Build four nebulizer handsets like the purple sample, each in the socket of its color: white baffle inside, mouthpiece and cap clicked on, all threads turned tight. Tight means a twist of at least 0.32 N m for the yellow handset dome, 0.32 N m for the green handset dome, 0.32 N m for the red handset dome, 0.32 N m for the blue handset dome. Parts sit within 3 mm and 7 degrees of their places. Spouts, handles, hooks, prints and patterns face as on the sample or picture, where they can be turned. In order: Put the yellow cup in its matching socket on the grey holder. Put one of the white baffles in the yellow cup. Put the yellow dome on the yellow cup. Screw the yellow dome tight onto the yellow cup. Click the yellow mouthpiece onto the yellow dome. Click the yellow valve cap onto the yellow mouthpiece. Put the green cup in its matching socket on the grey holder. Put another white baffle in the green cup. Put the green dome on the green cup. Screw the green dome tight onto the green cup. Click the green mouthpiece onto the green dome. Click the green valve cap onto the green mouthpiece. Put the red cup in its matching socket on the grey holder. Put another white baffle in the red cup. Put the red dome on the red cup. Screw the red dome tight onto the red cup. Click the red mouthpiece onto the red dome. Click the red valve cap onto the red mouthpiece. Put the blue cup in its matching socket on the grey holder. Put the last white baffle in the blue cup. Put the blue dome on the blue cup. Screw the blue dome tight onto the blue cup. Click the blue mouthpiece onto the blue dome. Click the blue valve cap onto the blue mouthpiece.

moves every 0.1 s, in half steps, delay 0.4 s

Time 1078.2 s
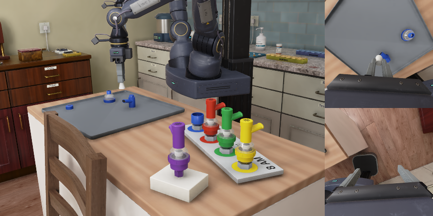C517 R440549727500600500475500597110e511467751 L459576569500600500510500599018e530484570

L575492431
L575492431
L575492431
L579494428
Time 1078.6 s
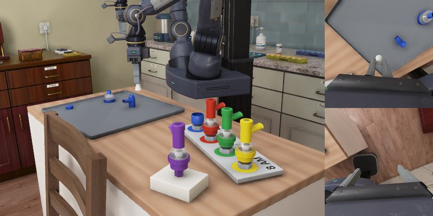C517 R441549727500600500475500597110e511467751 L476574553500600500510500599018e542479575

L579496428e526500501
L577498429
L577502429
L577506429
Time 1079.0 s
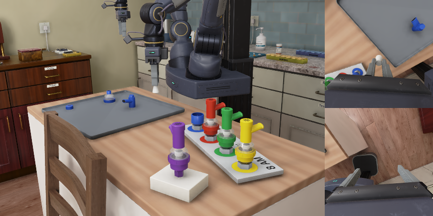C517 R440549727500600500475500597110e511467751 L492573538500600501510499599018e548477579

L573510435
L565518441
L555524451
L534526469
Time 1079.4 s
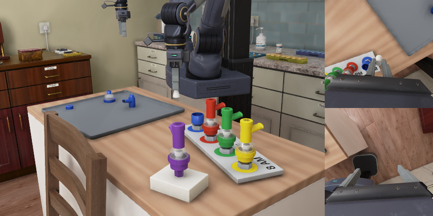C517 R441549727500600500475500597110e511467751 L509573522500600501510499599018e552479576

L518526484
L506516495
hold
hold
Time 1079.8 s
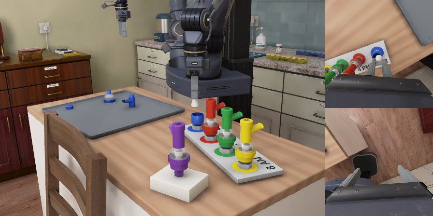C517 R441549727500600500475500597110e511467751 L520578511500600501510499599018e555483571

hold
hold
L501498504
L499498506
hold
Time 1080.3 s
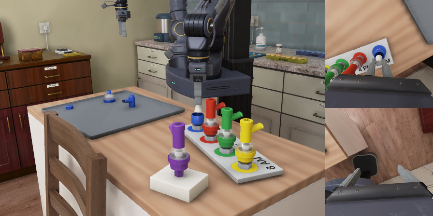C517 R441549727500600500475500597110e511467751 L521580510500600500510500599018e555485570

hold
L501498502
hold
L501506502
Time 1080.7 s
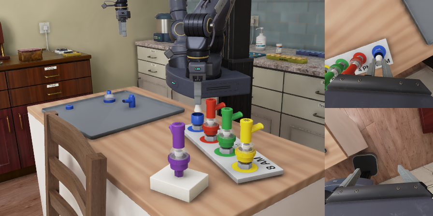C517 R441549727500600500475500597110e511467751 L521580510500600500510500599018e555484570

L501520502
L501528502e506514485
L501528502e508516487
L501524502
L501518502
L501508502
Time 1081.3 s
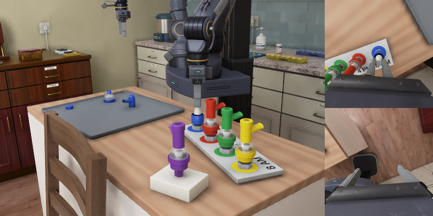C517 R441549727500600500475500597110e511467751 L521584510500600500510500599018e556486568

L501502502
hold
hold
L501498502500500500512
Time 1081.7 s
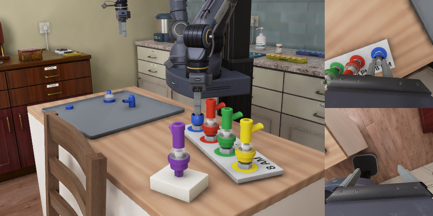C517 R441549727500600500475500597110e511467751 L521589510500600500510500599018e556488566

hold
hold
hold
hold
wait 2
